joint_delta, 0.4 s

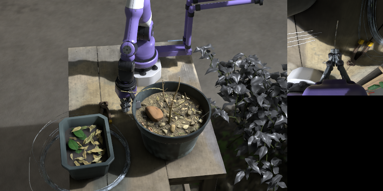R joints 19 12 137 3 34 -40, 193 -78 19, -7 -2 -100, 33 -94 0, 0. Camera 1344 -163 1200, -71 9 -70, 12 99 1

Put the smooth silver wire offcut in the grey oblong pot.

R499372463510665486500
